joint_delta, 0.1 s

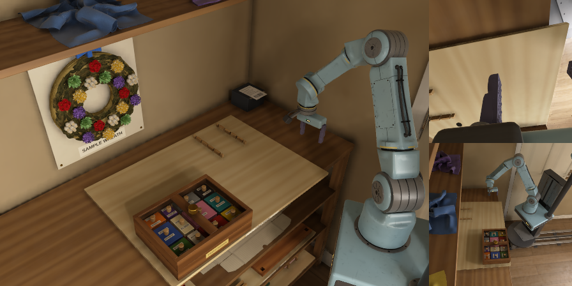R joints 62 31 23 112 -29 49 72, 382 -320 134, -3 4 -100, -91 41 4, 72. Torso joints 531. Camera 243 956 1015, 29 -74 -60, -93 -37 0

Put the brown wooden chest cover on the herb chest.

R493541461511494414543500
